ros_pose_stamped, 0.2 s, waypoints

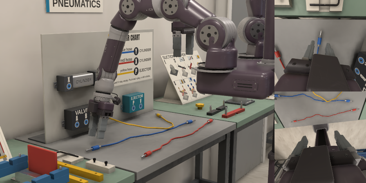R 284 -40 346, 0 0 -100, 0 -100 0, 94. L 495 239 58, 4 24 -97, 97 -25 -2, 39. Base. Camera -421 1400 488, 53 -83 -18, -84 -54 0
right_pose: {position: {x: 0.2838, y: -0.0400, z: 0.3458}, orientation: {x: 1.000, y: 0.000, z: -0.001, w: 0.001}}
right_gripper: {position: 0.0940}
left_pose: {position: {x: 0.4951, y: 0.2392, z: 0.0584}, orientation: {x: -0.786, y: -0.606, z: -0.091, w: 0.084}}
left_gripper: {position: 0.0393}
base: {forward: 0.0000, left: 0.0000, turn_left: 0.000}

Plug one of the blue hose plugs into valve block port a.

right_pose: {position: {x: 0.2842, y: -0.0400, z: 0.3458}, orientation: {x: 1.000, y: 0.000, z: 0.000, w: 0.000}}
left_pose: {position: {x: 0.4950, y: 0.2397, z: 0.0551}, orientation: {x: -0.776, y: -0.617, z: -0.102, w: 0.078}}
